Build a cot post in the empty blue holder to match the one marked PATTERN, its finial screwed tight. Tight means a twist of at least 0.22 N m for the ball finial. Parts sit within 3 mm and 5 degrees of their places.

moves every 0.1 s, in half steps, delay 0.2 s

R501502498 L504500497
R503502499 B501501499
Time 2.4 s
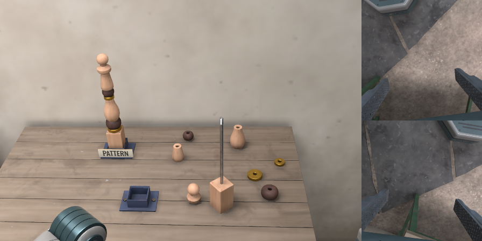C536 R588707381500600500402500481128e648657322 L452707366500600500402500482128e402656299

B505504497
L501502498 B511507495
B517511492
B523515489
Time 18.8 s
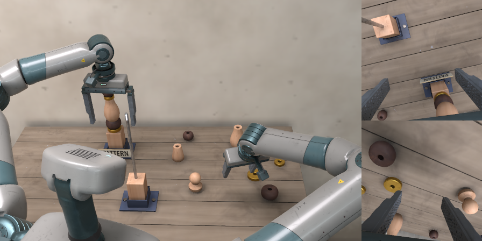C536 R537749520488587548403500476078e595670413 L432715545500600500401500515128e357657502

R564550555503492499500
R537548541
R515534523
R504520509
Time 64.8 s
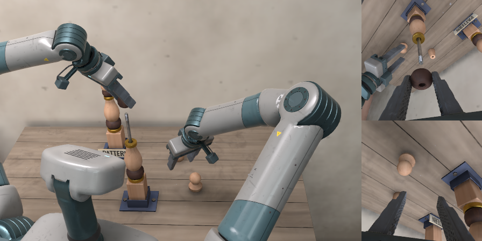C536 R486736517475587543413500450060e561637431 L452674511535587536429499570040e350638485

L503532495
L503530495
L504540493e478548529
L504554496e477554533
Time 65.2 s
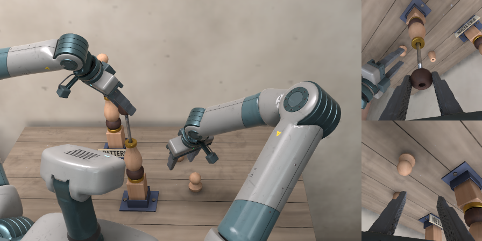C536 R485736517475587543413500450060e561637431 L451680512535587536429500570040e348640486

L503574495e475560537
L504590496e475570541
L503596495e477572542
L505592494e478570540
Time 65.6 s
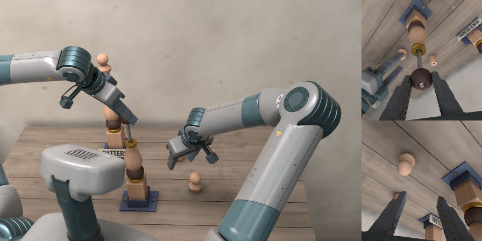C536 R486736517475587543413500450060e561637431 L451691512535587536429499570040e347644489

L504572493
L504552493
L504528493
hold
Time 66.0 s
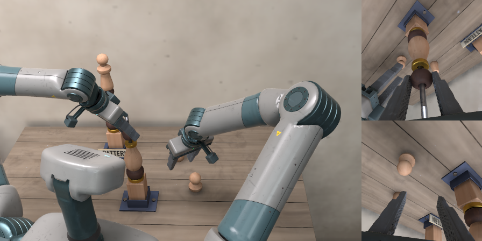C536 R485736517475587543413500450060e561637431 L451704512535587536429499570040e346648492

L504502496
hold
hold
L504502496500500500530
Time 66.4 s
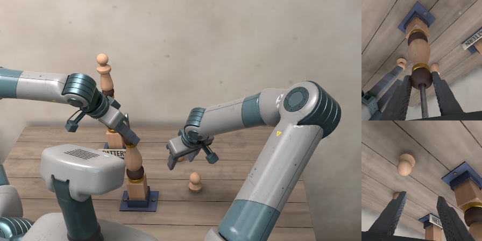C536 R486736517475587543413500450060e561637431 L451705511535587536429500570040e346649492

hold
hold
hold
L496492487
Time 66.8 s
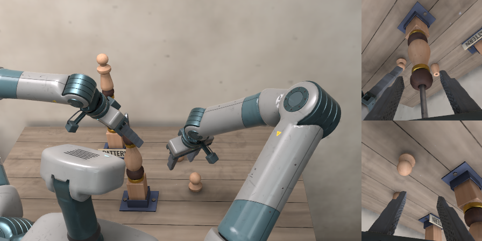C536 R485736517475587543413500450060e561637431 L451706512535587536429500570070e346649493

L478486473
L447480462500502500500
L415478460
L398488485498504499500e378580470
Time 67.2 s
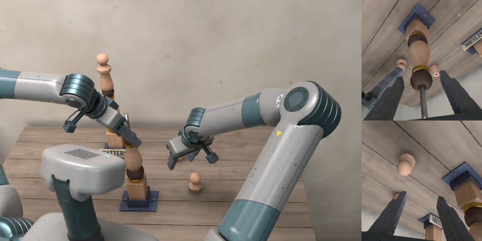C536 R486736517475587543413500450060e561637431 L448704509535587536429499570070e343649491

L398504529498506499500e382600477
L424524576
L460542607499506502500
L499552623499506502500
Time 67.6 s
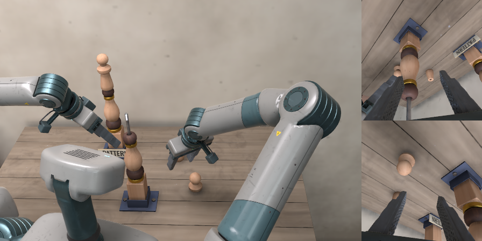C536 R485736517475587543413500450060e561637431 L432704511537586535431500572070e326658485

L533558626501506503500e520568553
L556562624502506501500e542556559
L570566614502506501500e559550565
L580568603503506499500e571548569
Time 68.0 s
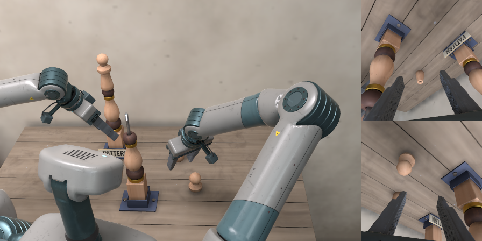C536 R486736517475587543413500450060e561637431 L433713532537587532434501575070e328666491

L590574592503506499500e583546571
L601578580503506499500
L610584566503506499500
L615588551503506499500
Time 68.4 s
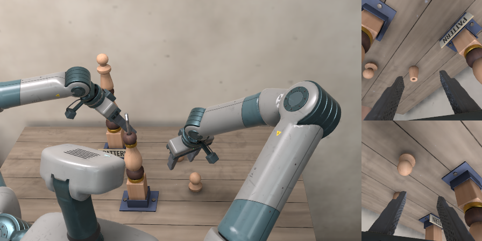C536 R485736517475587543413500450060e561637431 L446724548538587531436500577070e340670500

L617594534503506499500
L612598523503506499500
L605600514501506498500
L588590513501506498500e584570542
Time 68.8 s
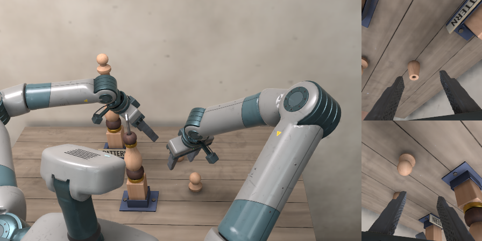C536 R486736517475587543413500450060e561637430 L463739556539587530439500579070e356675509

L566574511
L544552506
hold
hold
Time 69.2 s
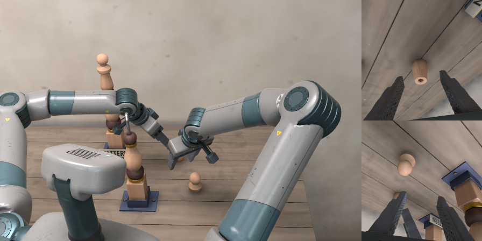C536 R486736517475587543413500450060e561636430 L475752559540587529441500581070e366681514

hold
hold
L513518500
L521536506
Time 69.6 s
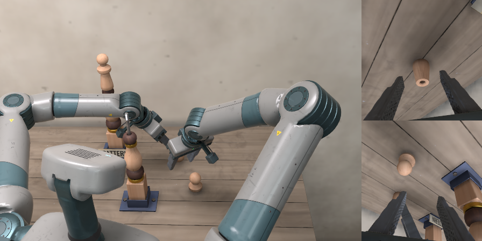C536 R485736517475587543413500450060e561636430 L475753559540587529441500581070e367682514

L529558513
L534566517
L532566516
L529558513
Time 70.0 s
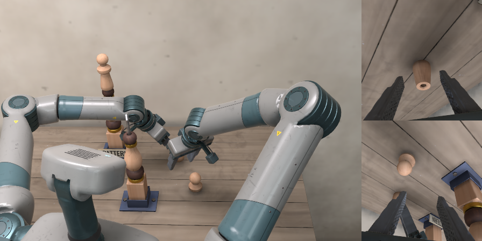C536 R486736517475587543413500450060e561636430 L479760561540587529441500581070e371686516

L522544509
L518532505
hold
L505510498
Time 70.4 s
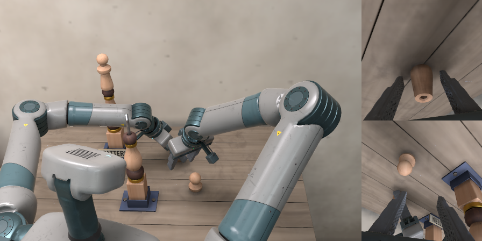C536 R486736517475587543413500450060e561636430 L483768564540587529441500581070e376691517

hold
L502502496500500500460
L503500495500500500460
L503500495500500500460
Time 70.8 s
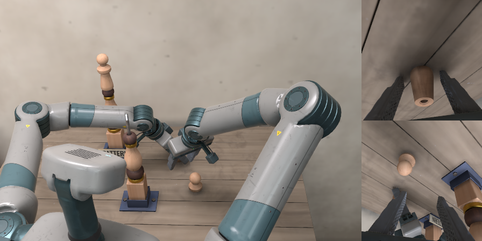C536 R485736517475587543413500450060e561636430 L484769564540587529441500581042e376692518

L503500495500500500490
L501496494500500500490
L501482494502500501490
L500462491
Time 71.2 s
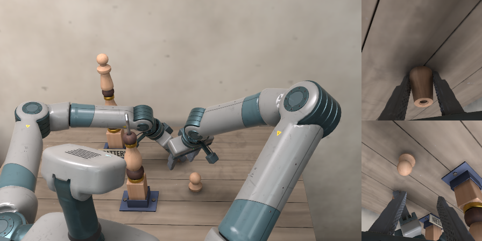C536 R486736517475587543413500450060e561636430 L484769564541587529441500581042e376692518

L496430487
L492404480499502502500e494472495
L485384468
L479372461
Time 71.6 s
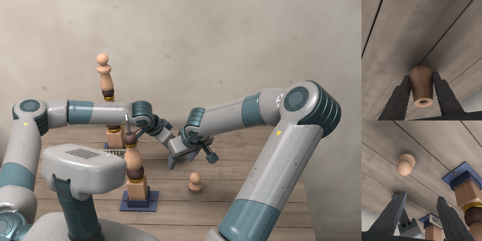C536 R486736517475587543413500450060e561636430 L483760563541586530441500581042e375687517

L475368452
L471370445
L467372441e465458480
L468372439
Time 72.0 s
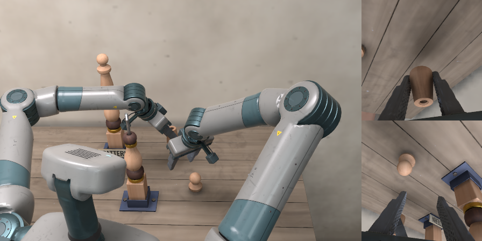C536 R486736517475587543413500450060e561636430 L479740557541586530442500581042e369675513

L466372438
L468370439
L466372438
L466372438e469470478
